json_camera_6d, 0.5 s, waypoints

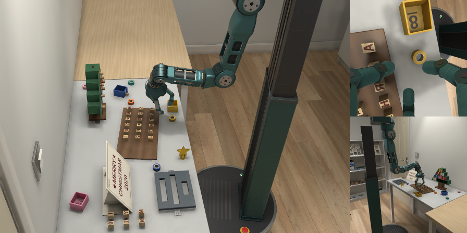R -57 -47 1824, 24 66 71, 77 32 -55, 47, tips 0 -32 152, 27 16 152, -27 16 152. Base. Camera 1228, 4 -76 -64
{"arm": {"position": [-0.057, -0.047, 1.824], "rotation": [0.593, -0.683, 0.427, 0.768, 0.321, -0.554], "gripper": 0.047, "thumb": [0.000, -0.032, 0.152], "index": [0.027, 0.016, 0.152], "middle": [-0.027, 0.016, 0.152]}, "base": [0.000, 0.000, 0.000]}

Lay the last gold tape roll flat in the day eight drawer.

{"arm": {"position": [-0.016, -0.028, 1.844], "rotation": [0.503, -0.748, 0.432, 0.817, 0.250, -0.519], "gripper": 0.050, "thumb": [0.000, -0.033, 0.152], "index": [0.029, 0.017, 0.153], "middle": [-0.029, 0.017, 0.153]}, "base": [0.000, 0.000, 0.000]}
